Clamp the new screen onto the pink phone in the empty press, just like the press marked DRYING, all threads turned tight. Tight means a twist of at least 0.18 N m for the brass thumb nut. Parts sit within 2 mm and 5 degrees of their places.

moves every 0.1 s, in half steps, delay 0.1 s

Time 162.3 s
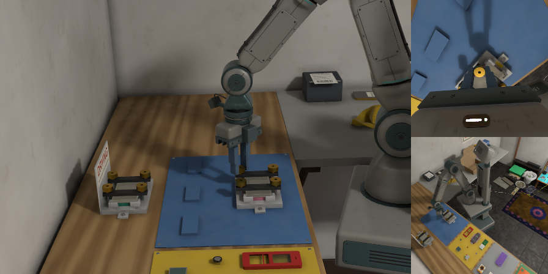C522 R511661579500600500579500561025e573540573

R500500500499610502500
R500500500500572500500
R500500500500530500500
hold
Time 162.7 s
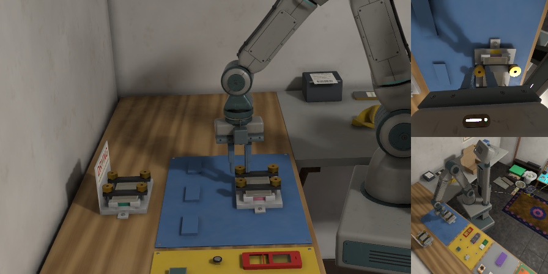C522 R511661579500600500600500503025e573539571

hold
R500500500500526500500
R500500500500552500500
R500500500500564500500
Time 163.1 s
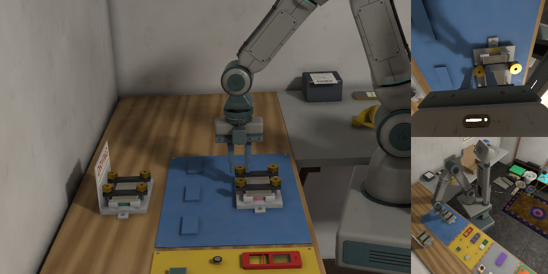C522 R511661579500600500599500485025e573539570

R500500500500564500500
R500500500500562500500
R500500500500558500500
R500500500500540500500
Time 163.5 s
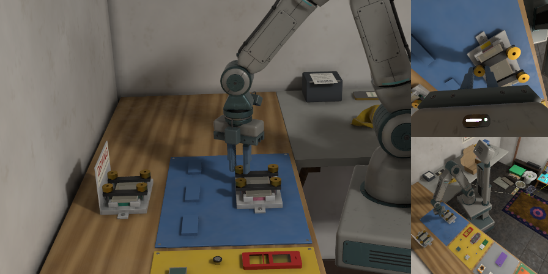C522 R511661579500600500583500445025e572539569

hold
hold
hold
R500500500500502500510
R500500500500502500509
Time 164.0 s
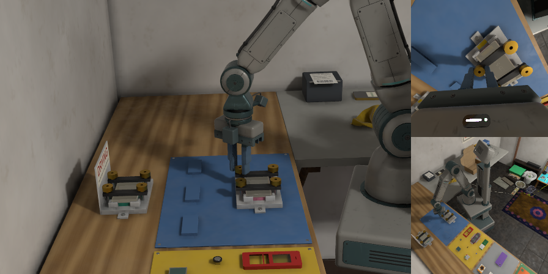C522 R511661579500600500579500439025e572539569

hold
hold
hold
hold
R500488500500498500500
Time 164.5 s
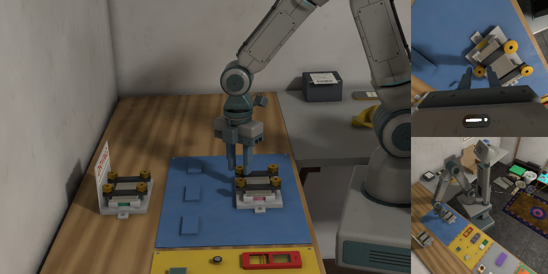C522 R511661579500600500579500438034e572539569

R500478500500490500500
R501472498500470500500
R501476498500446500500
R501484496500420500500
